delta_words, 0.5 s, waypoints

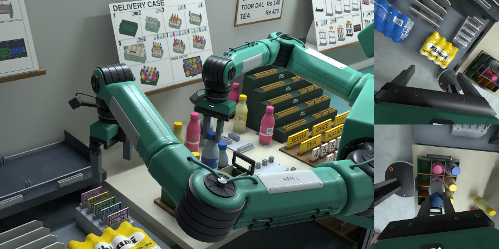R 121 656 1295, 0 100 0, -85 0 53, 29. L -129 592 990, 1 100 0, 46 0 89, 110. Base. Camera 901, 3 43 90, 100 -7 0

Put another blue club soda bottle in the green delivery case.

R left 1 down 45 tipaway 0 close 10 L right 0 B500500500
